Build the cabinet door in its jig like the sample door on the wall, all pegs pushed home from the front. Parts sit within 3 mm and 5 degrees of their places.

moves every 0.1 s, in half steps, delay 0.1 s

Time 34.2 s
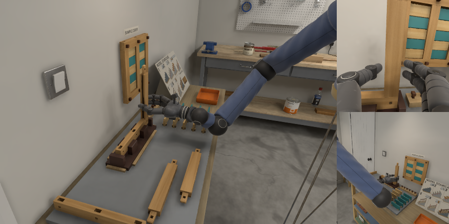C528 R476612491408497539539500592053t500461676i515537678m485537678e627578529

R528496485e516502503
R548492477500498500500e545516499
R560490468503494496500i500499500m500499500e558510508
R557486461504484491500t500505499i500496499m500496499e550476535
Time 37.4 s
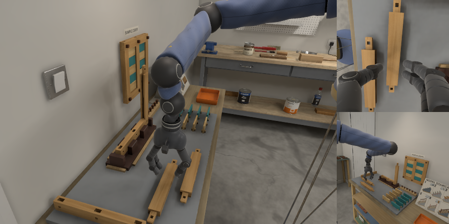C528 R502634403498600500404498529049t500463677i515535678m485535678e542516497

hold
hold
R500500498
R500500498
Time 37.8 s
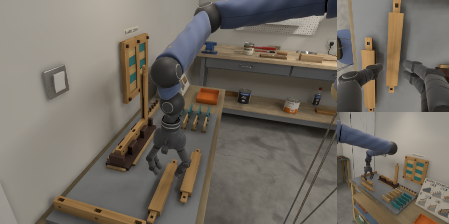C528 R502635403498600500404498528049t500463677i515535678m485535678e542516496

hold
hold
R501510496
R501524496502500500500
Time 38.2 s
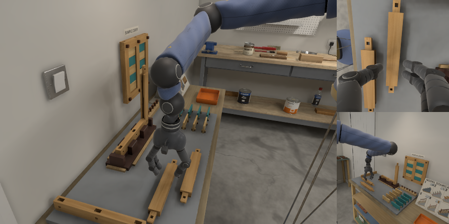C528 R502635403498600500404498529049t500463677i515535678m485535678e542516497

R500534498
R500534498t500504500i500495500m500495500
R500530500t500505500i500494500m500494500
R502522498t500505500i500494500
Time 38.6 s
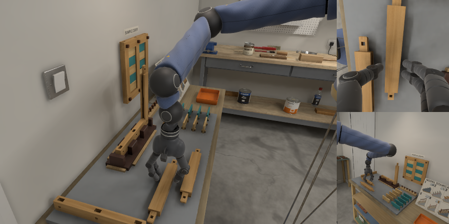C528 R502642402498600501404498529048t500464677i515534678m485534678e542521495

R502510498t500505500i500494500m500494500
Rt500505500i500494500m500494500
Rt500501500i500499500m500499500
Rt500510497i500493498m500493498
Rt500519493i500485495m500486495
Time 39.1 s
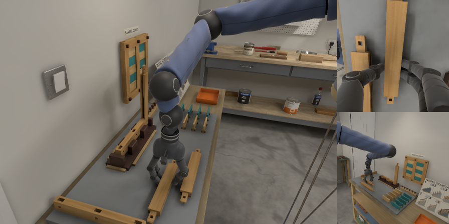C528 R502645403498600501404498528037t500469677i515528679m485528679e543523495

R500488498t500526490i500480493m500480493
R500472498
R500452498500500502500t500525490i500480493e498470512
R500440500497500505500m500481494
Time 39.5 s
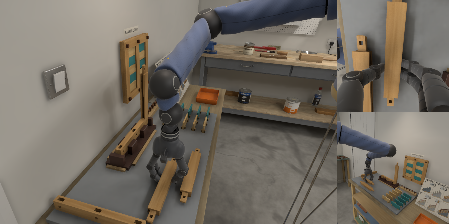C528 R501643403498600501404498529033t500471676i515527678m485527678e542521495

R497442504487506514500
R494452509477510522500
R491464514469512530500
R486470518464516535500
